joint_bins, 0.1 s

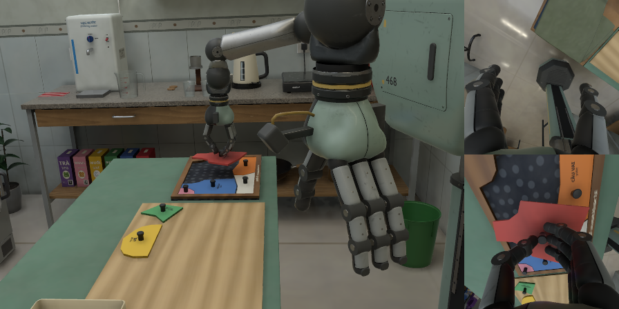R joints 97 96 -110 82 -76 1 -78, 335 -681 90, 3 0 -100, -90 43 -2, 13, tips 0 -15 145, 23 12 146, 0 16 147, -23 12 146. L joints 147 53 -132 125 -78 29 -109, 422 295 316, 0 0 -100, 14 -99 0, 126, tips 0 76 145, 23 -74 147, 0 -74 147, -23 -74 147. Torso joints 738. Base. Camera 650 734 570, -23 -92 -33, -97 26 -4

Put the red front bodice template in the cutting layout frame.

122 122 126 107 134 137 100 0 128 128 128 128 128 128 128 128 128 128 128 128 128 128 128 128 128 128 128 255 128 128 128 128 128 128 128 128 128 128 128 128 128 128 128 128
